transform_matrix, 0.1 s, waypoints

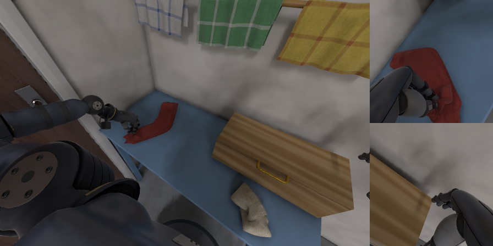R 499 -259 233, 0 0 -100, 100 0 0, 96, tips 15 -12 123, 21 106 124, 4 106 125, -13 107 122, -28 104 102. L 320 501 45, -6 3 -100, -91 40 7, 0, tips 12 -41 125, 18 -51 126, 4 -51 126, -13 -47 121, -28 -49 110. Base. Head 35 48. Camera 115 45 586, 55 38 -74, 57 -82 0
right matrix: 0.000 1.000 0.000 0.499 1.000 0.000 0.000 -0.259 0.000 0.000 -1.000 0.233; gripper: 0.096; thumb: 0.015 -0.012 0.123; index: 0.021 0.106 0.124; middle: 0.004 0.106 0.125; ring: -0.013 0.107 0.122; little: -0.028 0.104 0.102
left matrix: -0.402 -0.914 -0.062 0.320 -0.916 0.401 0.030 0.501 -0.003 0.069 -0.998 0.045; gripper: 0.000; thumb: 0.012 -0.041 0.125; index: 0.018 -0.051 0.126; middle: 0.004 -0.051 0.126; ring: -0.013 -0.047 0.121; little: -0.028 -0.049 0.110
base: 0.000 0.000 0.000
head: 0.611 0.837

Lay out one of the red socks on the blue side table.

right matrix: -0.001 1.000 0.000 0.500 1.000 0.001 0.000 -0.260 0.000 0.000 -1.000 0.233
left matrix: -0.387 -0.918 -0.082 0.325 -0.922 0.385 0.039 0.500 -0.004 0.091 -0.996 0.052; thumb: 0.018 -0.064 0.115; index: 0.019 -0.036 0.120; middle: 0.005 -0.045 0.123; little: -0.028 -0.050 0.110
head: 0.608 0.838
